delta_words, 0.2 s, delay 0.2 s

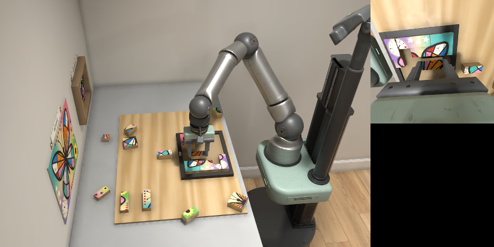R 57 1004 1051, 0 100 0, -100 0 -10, 54. Base. Camera 1066, 0 63 78, 100 -1 0

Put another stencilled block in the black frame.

R left 1 down 6 close 6 B500500500
